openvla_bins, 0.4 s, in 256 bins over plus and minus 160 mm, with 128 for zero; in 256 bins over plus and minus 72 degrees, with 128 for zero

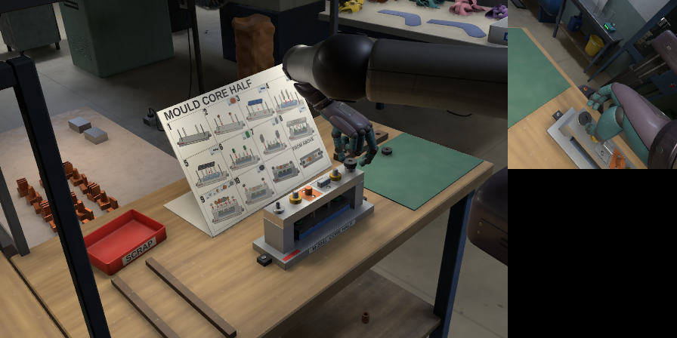R 219 -27 1140, 8 86 50, 86 20 -47, 32, tips 9 24 123, 24 72 125, 7 71 125, -10 40 65, -22 39 57. Base. Camera 702, -6 -86 -50

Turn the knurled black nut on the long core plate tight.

124 124 128 128 127 129 96 128 137 128 128 127 129 127 128 128 128 128 128 128 128 129 128 128 128
